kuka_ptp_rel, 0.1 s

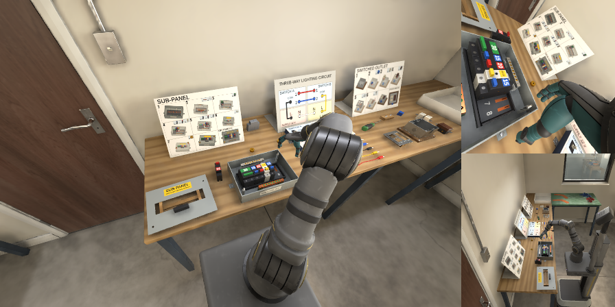R joints 48 28 -3 91 42 60 -99, 427 -280 134, -3 -1 -100, 88 47 -3, 72, tips 13 -3 104, 17 82 105, 4 82 105. Torso joints 560. Base. Camera 14 132 681, 64 -22 -74, -32 -95 0

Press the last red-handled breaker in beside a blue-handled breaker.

PTP_REL {A1 -1.23, A2 0.84, A3 1.51, A4 -1.49, A5 -2.46, A6 3.32, A7 -3.81}
GRIP(72.4)
